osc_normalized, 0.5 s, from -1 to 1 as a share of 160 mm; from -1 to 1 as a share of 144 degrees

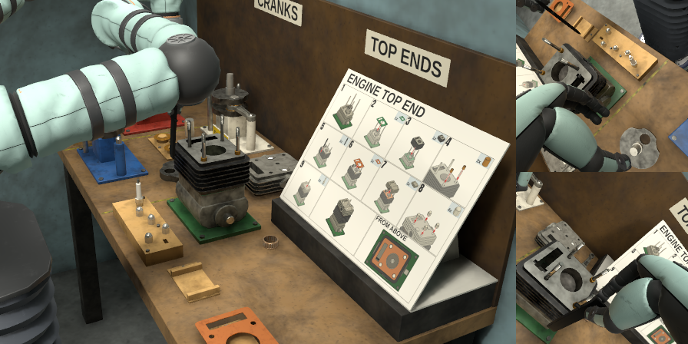R 464 85 1051, 0 -1 -100, 100 0 0, 0, tips 13 32 104, 14 46 106, 5 37 54. L 517 305 1032, -2 44 -90, 2 90 44, 48, tips 13 -9 105, 20 -70 105, 5 -70 105. Base. Camera 71 -991 1477, 42 79 -44, 89 -46 2

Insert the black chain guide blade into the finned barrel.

[0.335, 0.410, 0.374, 0.000, 0.000, 0.000, 1.00, 0.000, 0.000, 0.000, 0.000, 0.000, 0.000, 0.000, 0.000, 0.000, 0.000, 0.000, 0.000, 0.000, 0.000, 0.000, -0.19, 0.000, 0.000, 0.000, 0.000, 0.000, 0.000, 0.000, 0.000, 0.000, 0.000, 0.000, 0.000]
